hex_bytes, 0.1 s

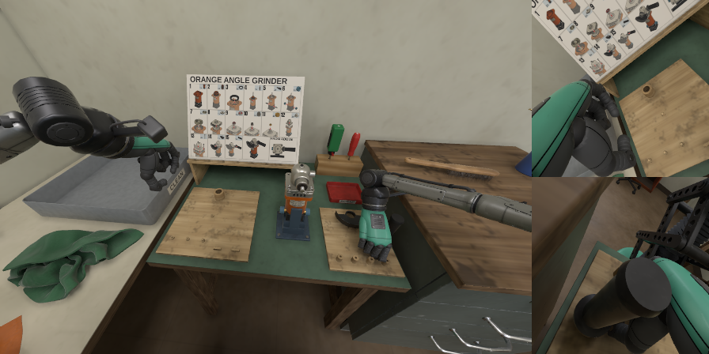R 324 517 276, 10 99 -1, -17 0 -99, 5, tips 17 33 106, 18 61 108, 6 43 75, -10 40 66, -22 39 60. L -225 273 315, 0 100 0, -9 0 -100, 15, tips 17 -26 106, 17 -69 107, 6 -44 74, -10 -40 66, -21 -39 59. Base. Head 0 31. Camera 515, 0 64 77, 100 0 0

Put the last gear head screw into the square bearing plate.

800805803800800800FED8008208008017E0800800800800800800800800800800800800800800800800D55800800800800800800800800800800800800800800800800800800800800
